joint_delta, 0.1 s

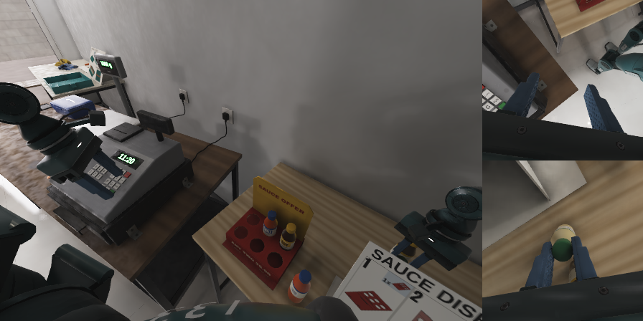R joints 75 51 -93 89 95 -78 -105, 451 -253 131, -19 16 -97, 63 78 1, 25. L joints 96 115 -86 124 107 -85 -47, 276 429 306, 20 -28 -94, -84 -54 -2, 61. Torso joints 489. Base. Camera 108 33 627, 71 30 -64, 39 -92 0

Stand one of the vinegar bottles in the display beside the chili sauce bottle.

R520511512520510474511494 L500501500500500500499500
